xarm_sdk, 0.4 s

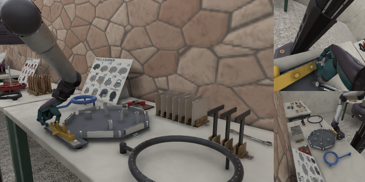R 183 -48 840, 0 0 -100, -86 51 0, 3, tips 18 33 107, 18 57 108, 7 45 63, -10 43 56, -22 41 51. Base. Camera 157 -1024 1189, 41 89 -22, 91 -42 -2
arm.set_servo_cartesian([183.5, -48.2, 839.8, -180.0, -0.1, -120.9])
arm.set_gripper_position(23)
arm.move_thumb(17.7, 33.3, 106.6)
arm.move_index(18.4, 57.2, 108.3)
arm.move_middle(6.8, 44.7, 62.8)
arm.move_ring(-9.9, 42.9, 55.9)
arm.move_little(-21.6, 41.4, 50.8)
base.move(0.0, 0.0, 0.0)

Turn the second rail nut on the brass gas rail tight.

arm.set_servo_cartesian([181.6, -49.5, 839.0, -179.9, 0.2, -71.6])
arm.set_gripper_position(93)
arm.move_thumb(17.3, 28.8, 106.3)
arm.move_index(17.1, 64.4, 107.3)
arm.move_middle(6.8, 42.7, 69.8)
arm.move_ring(-9.9, 41.9, 59.9)
arm.move_little(-21.6, 40.4, 53.8)
